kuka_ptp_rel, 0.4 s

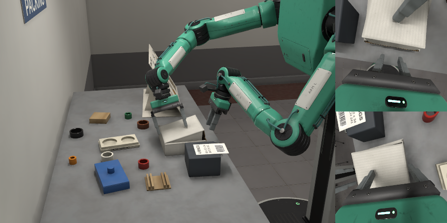R joints 75 18 -99 69 107 -64 -43, 625 -2 878, -21 38 -90, 97 -1 -23, 99. L joints 36 16 -67 112 22 -103 72, 466 -4 876, 32 0 -95, 0 -100 0, 40. Torso joints 726. Base. Camera 841 1317 1494, -14 -92 -38, -99 16 -2

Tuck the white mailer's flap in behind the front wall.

R: PTP_REL {A1 -0.21, A2 -0.68, A3 0.63, A4 -1.93, A5 1.56, A6 -2.13, A7 -1.42}
R: GRIP(99.6)
